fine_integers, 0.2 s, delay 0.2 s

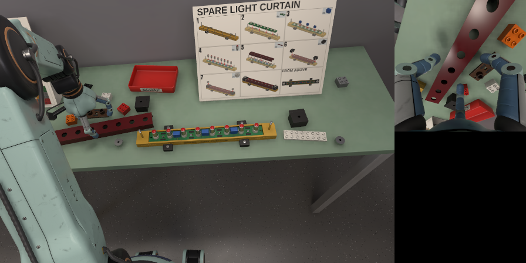R 453 171 48, 0 0 -100, 99 15 0, 85, tips 0 -51 147, 44 25 147, -44 25 147. Base. Camera -29 -196 722, 53 5 -85, -3 -100 -7
45289,17079,4786,-20428,-23853,46,8504,0,-5063,14663,4404,2523,14684,-4351,2500,14682,0,0,0

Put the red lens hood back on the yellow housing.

45237,17057,2144,-20430,-23854,45,8507,0,-5083,14664,4371,2497,14676,-4384,2505,14677,3,14,0
